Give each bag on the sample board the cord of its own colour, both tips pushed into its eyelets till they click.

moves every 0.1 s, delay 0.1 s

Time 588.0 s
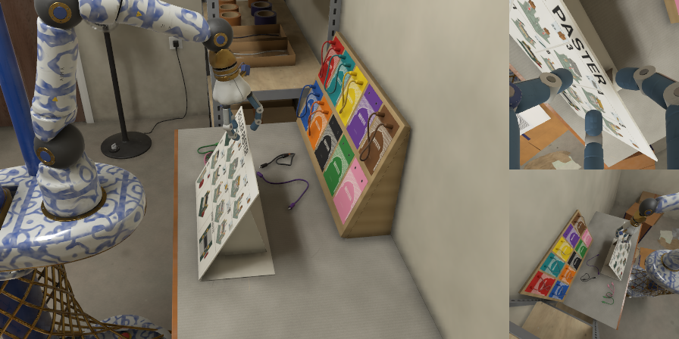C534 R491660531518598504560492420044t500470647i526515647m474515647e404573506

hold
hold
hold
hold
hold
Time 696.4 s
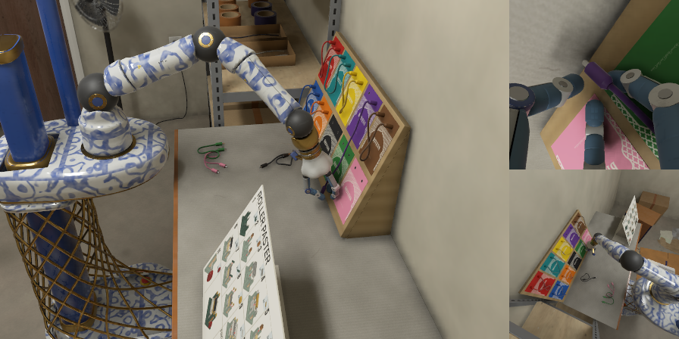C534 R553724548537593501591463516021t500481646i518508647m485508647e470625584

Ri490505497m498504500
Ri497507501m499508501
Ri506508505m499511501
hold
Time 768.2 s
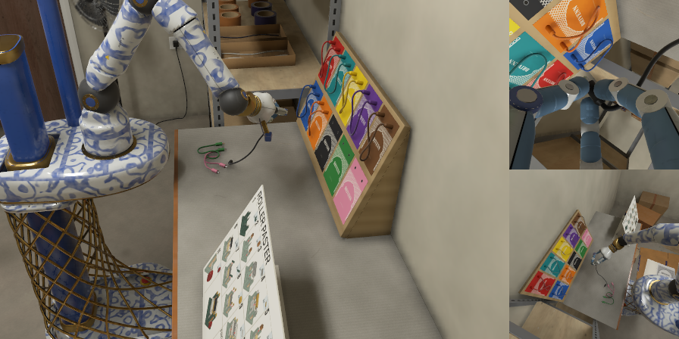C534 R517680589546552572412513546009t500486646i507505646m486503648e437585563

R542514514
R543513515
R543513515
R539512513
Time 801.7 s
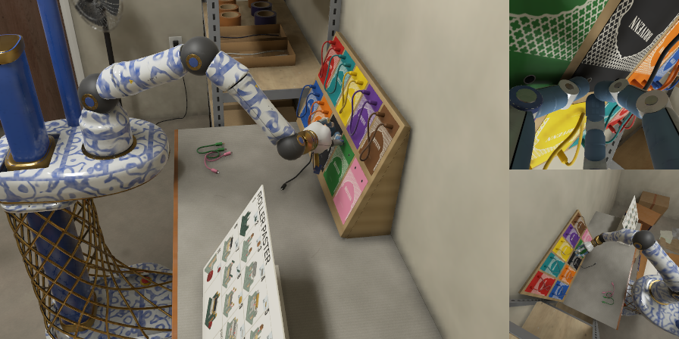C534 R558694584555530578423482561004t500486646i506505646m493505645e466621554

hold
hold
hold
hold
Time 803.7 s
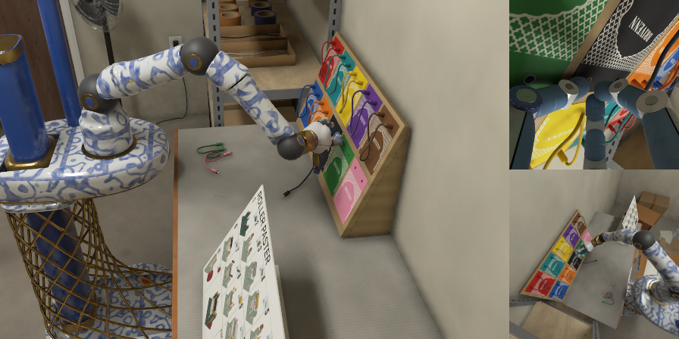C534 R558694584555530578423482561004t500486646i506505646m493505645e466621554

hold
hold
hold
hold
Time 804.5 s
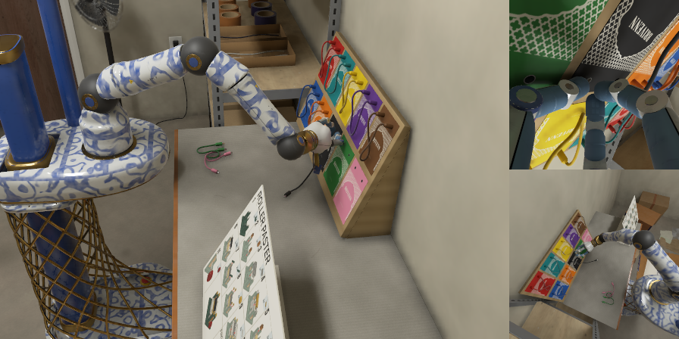C534 R558694584555530578423482561004t500486646i506505646m493505645e466621554

hold
hold
hold
hold
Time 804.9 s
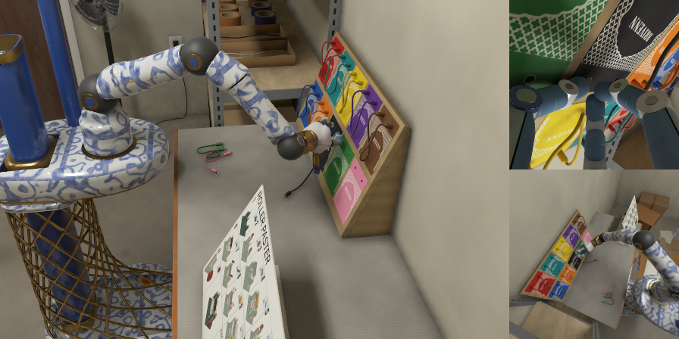C534 R558694584555530578423482561004t500486646i506505646m493505645e466621554

hold
hold
hold
hold
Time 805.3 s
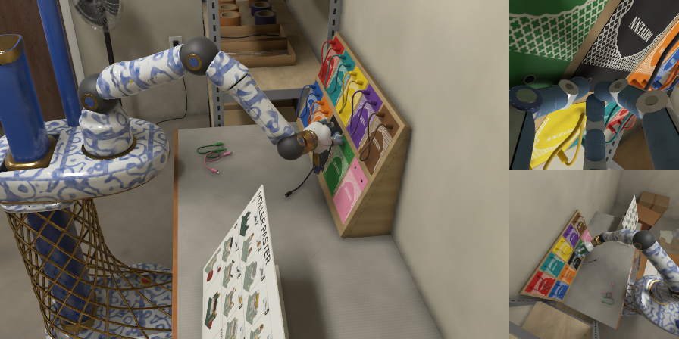C534 R558694584555530578423482561004t500486646i506505646m493505645e466621554

hold
hold
hold
hold
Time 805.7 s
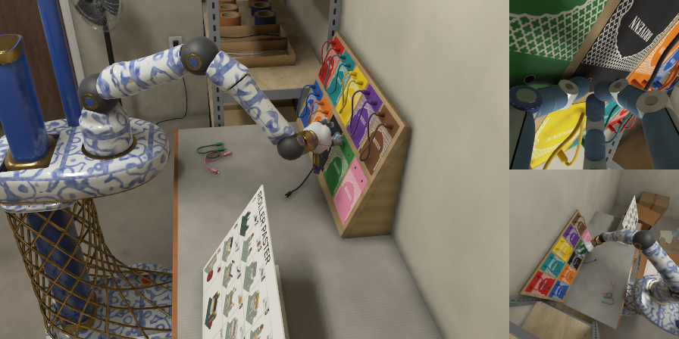C534 R558694584555530578423482561004t500486646i506505646m493505645e466621554

hold
hold
hold
hold
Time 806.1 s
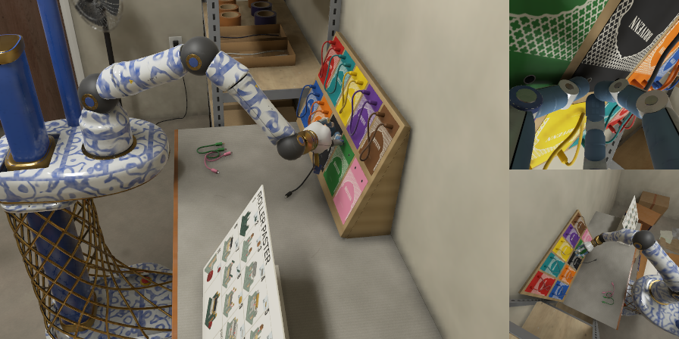C534 R558694584555530578423482561004t500486646i506505646m493505645e466621554

hold
hold
hold
hold
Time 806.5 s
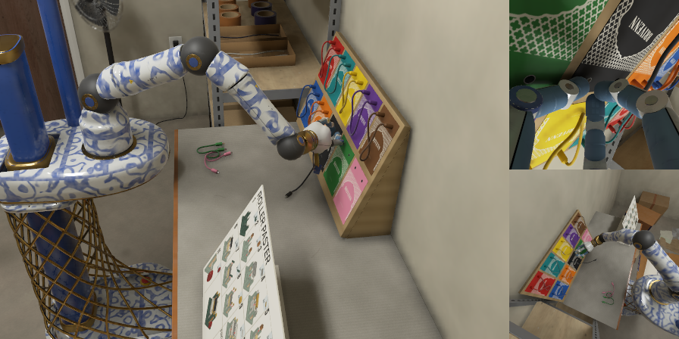C534 R558694584555530578423482561004t500486646i506505646m493505645e466621554

hold
hold
hold
R496498499t500498500i508503501m493503501
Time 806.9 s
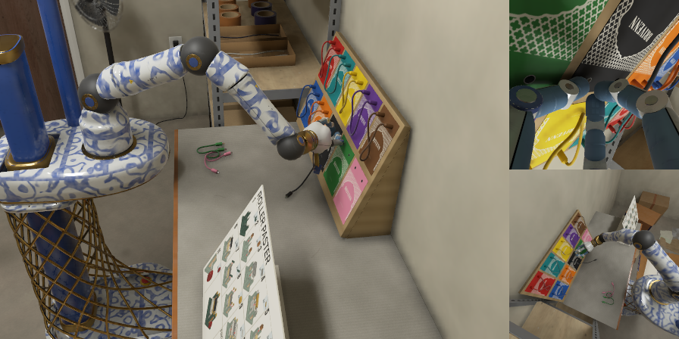C534 R558694584555530578423482561004t500486646i506505646m493505645e466621554

R491496497t500495500i510504501m490504501
R480492495m491504501
R471490493499501501500
R470494492497507504500
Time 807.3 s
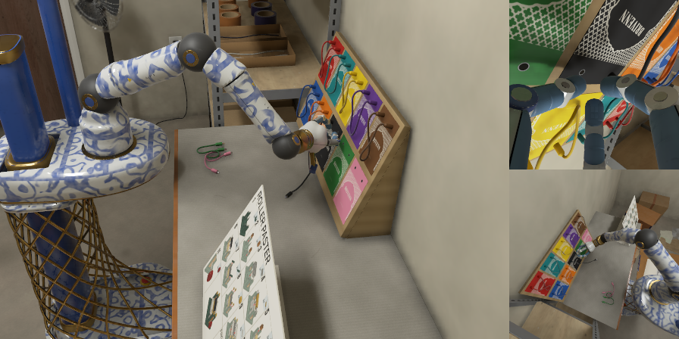C534 R554692583555530578423482562018t500482646i514508647m486508646e464616553

R474500492493514508500
R481506494488520513500
R487511495484525516500
R490512496483524517500
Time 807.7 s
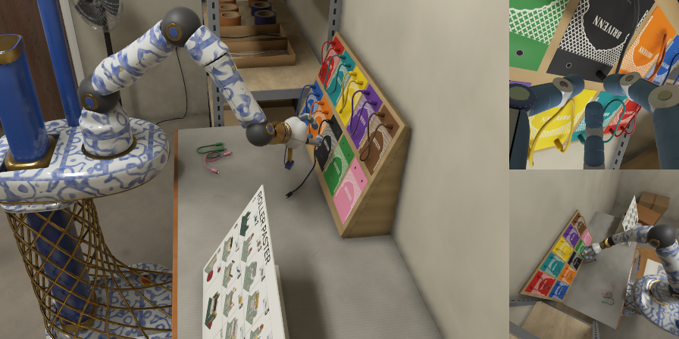C534 R543692579565544561440481578021t500481646i516509647m484510647e454601558

R491512495483522516500
R492513494483520515500
R492513496483519515500
R493514496484519516500
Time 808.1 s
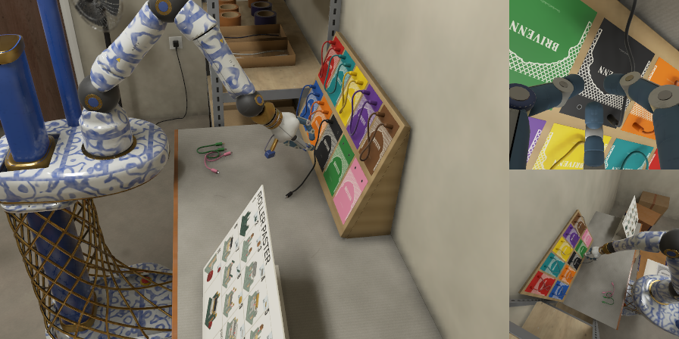C534 R539699576567570525472493596022t500481646i516509647m484510647e447592571

R494513495484519515500e504504487
R495511493485519515500e511510489
R494513495487520517500e517516498
R493514496489521518500
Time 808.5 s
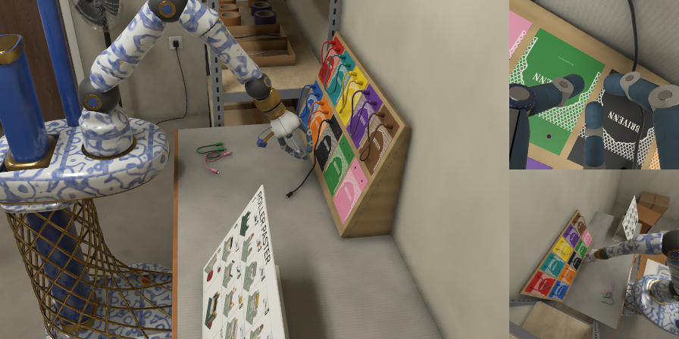C534 R535705572551586489500512599022t500481646i516509647m484510647e448593570

R494514495491522518500
R495515495492522518500
R496515496494523518500
R498516497496527520500
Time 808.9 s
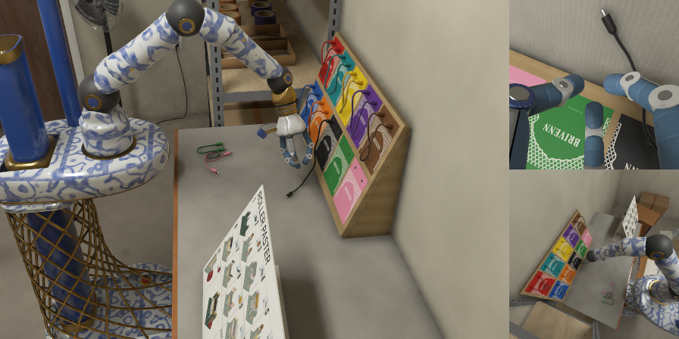C534 R532711569518592465526530592022t500481646i516509647m484510647e458604572

R499517497498528520500
R500515499499519514500
R500511500500510507500
R499506500500505503500
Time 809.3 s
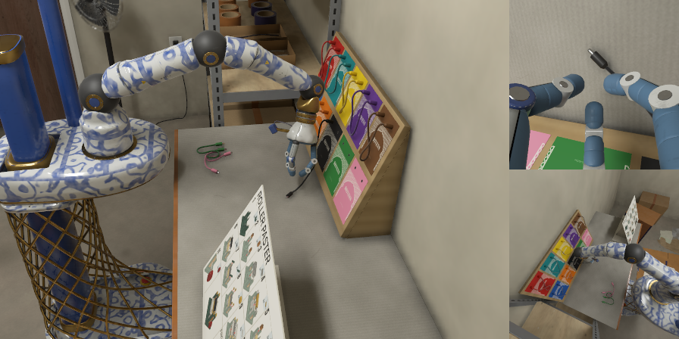C534 R530718568480590462547543577022t500481646i516509647m484510647e471626575

hold
hold
hold
R497511495495500503500
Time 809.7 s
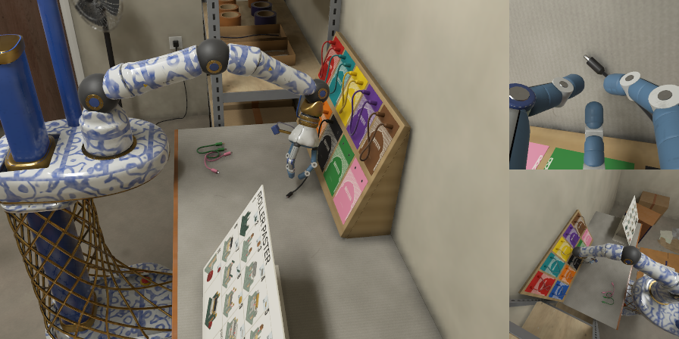C534 R530720568476590463549544575022t500481646i516509647m484510647e472630575

R494522491489500507500
R494525491488500508500
R494523492490500506500
R496519494494500503500
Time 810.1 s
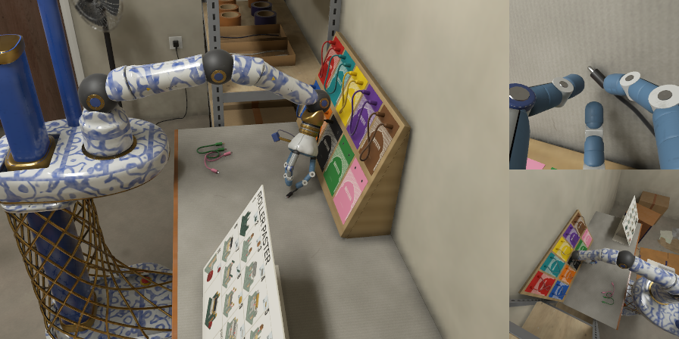C534 R528727565469582453545557569022t500481646i516509647m484510647e475641579

R498513496
R499506498
R499503499500500500500
Ri501502500
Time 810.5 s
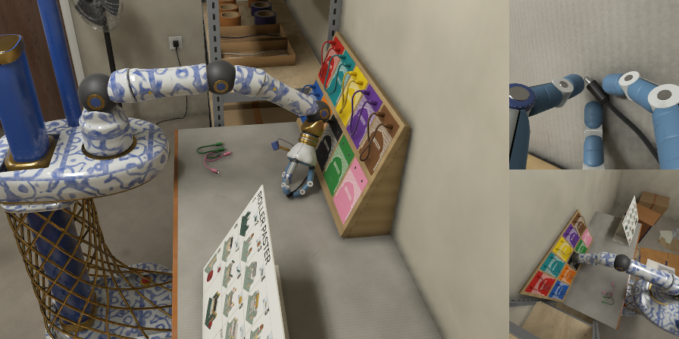C534 R526732563466579449544561566020t500481646i516508646m484509646e476647581

hold
Ri502503501m499503501
R500502499
R500504499i502504502
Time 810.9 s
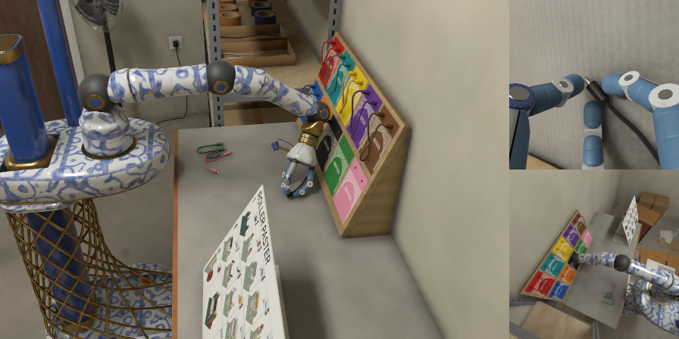C534 R526733563466579449544562566020t500481646i516508646m484508646e476648581

Rm498504502
Ri502505502
Ri502506502m498505502
hold
Rt500505500i490496500m510496500
Ri486495497m513495497
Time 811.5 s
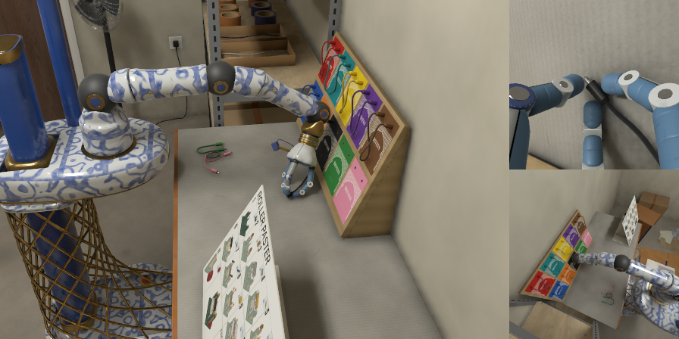C534 R526733563466579449544562566019t500481646i516507645m485507646e476648581

Ri488496497
Ri493501498m507501498
Rt500501500i494503499m507503499
Rt500502500m506503499
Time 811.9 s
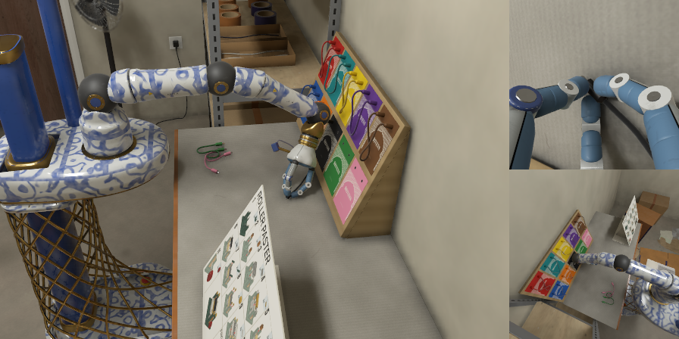C534 R526733562466579448544562566008t500486646i511502646m489503646e476648581

Rt500501500i495503499m505503499
hold
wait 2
R500498500
R500494500
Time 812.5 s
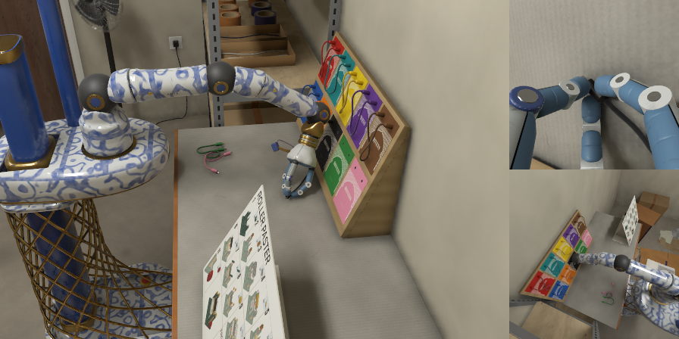C534 R526733562466579448544562565008t500487647i511503646m489503646e476648581

R500490500i494501498m506501498
R499487500i491497497m509497497
R500486500i490496496m510496496
R500487500i489496496m511495496
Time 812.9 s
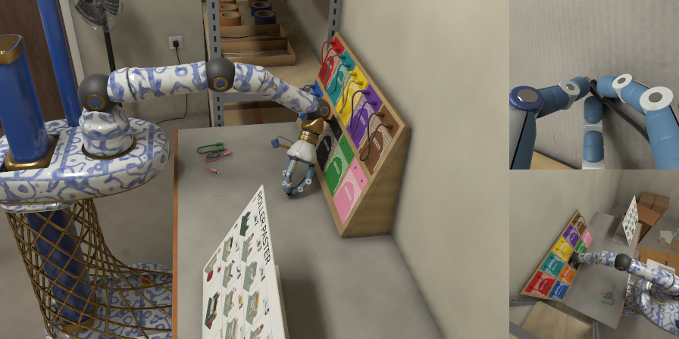C534 R526729562466579449544561566009t500487647i511505647m489505647e475645580

R500491501i488497496m511497496
Ri489498496
hold
hold
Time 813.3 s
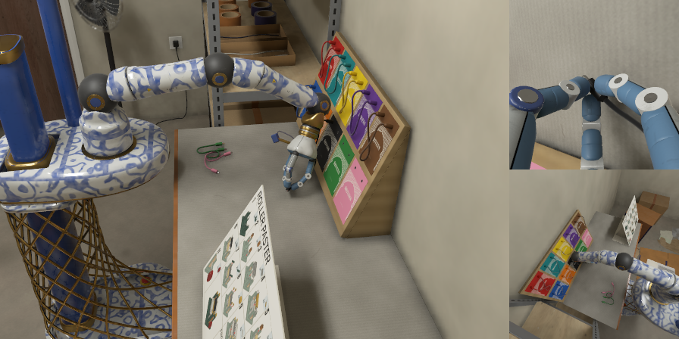C534 R526726563466579449544561566008t500487647i511503648m489503648e475642580

R498495504501494499500
R495490508502487498500
R492485511505477495500e483443496
R491484513509467491500
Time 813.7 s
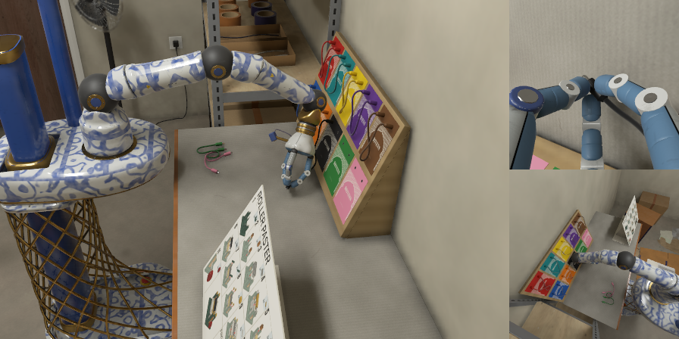C534 R525724564473580447538560571008t500487647i511503648m489503648e473634581

R490482514511465489500
R489482515512469489500
R489483514514472489500
R490483513515474489500
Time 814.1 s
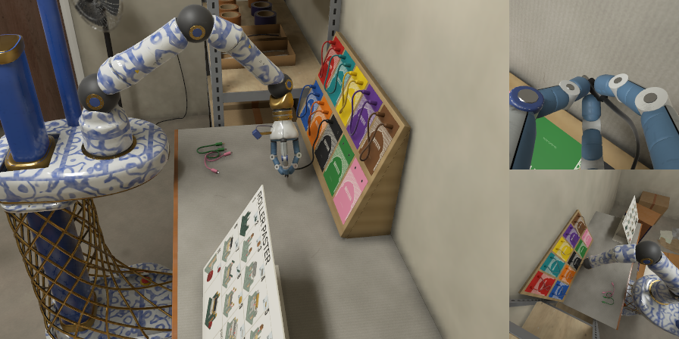C534 R523717571512589455505544589008t500487647i511503648m489503648e460606577

R490482513517476488500
R491483513518478488500
R491484513518480488500
R492485513518481488500
